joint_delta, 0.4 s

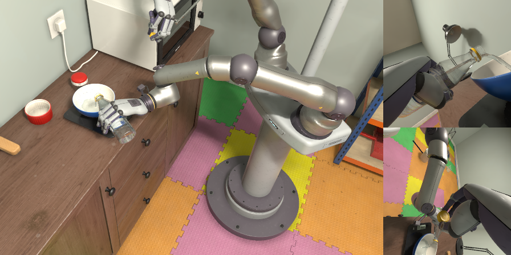R joints -13 25 63 17 72 -97, 557 -161 319, 43 4 -90, -11 99 -1, 21, tips 16 31 136, 24 71 138, 5 65 137, -11 28 71. L joints -29 76 55 53 -57 -52, 779 -38 82, 75 11 -65, -62 -20 -76, 5, tips 17 -41 133, 24 -67 135, 5 -58 134, -13 -66 133. Camera 908 775 997, -33 -58 -75, -91 41 9

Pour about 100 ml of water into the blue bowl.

R500500500500500500484t502527491i498481493m500489495r500500500 L500498501503501497495t503479492i499511497m500500500r500501500
